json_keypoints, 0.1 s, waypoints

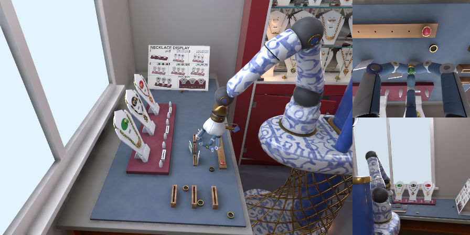R 475 129 945, 18 0 -98, 50 86 9, 15, tips 0 -16 133, 14 8 133, -14 7 133. Base. Camera 563 904 1602, 5 -83 -55, -100 -6 -1
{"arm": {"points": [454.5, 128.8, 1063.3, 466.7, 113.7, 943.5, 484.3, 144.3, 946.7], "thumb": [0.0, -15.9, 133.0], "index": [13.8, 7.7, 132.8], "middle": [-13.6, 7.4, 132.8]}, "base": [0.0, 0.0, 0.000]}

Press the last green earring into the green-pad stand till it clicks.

{"arm": {"points": [504.4, 134.8, 1084.4, 546.2, 126.0, 971.7, 555.8, 143.7, 975.8], "thumb": [0.0, -6.4, 126.6], "index": [0.7, 0.0, 122.1], "middle": [-0.3, -0.1, 122.0]}, "base": [0.0, 0.5, 0.000]}
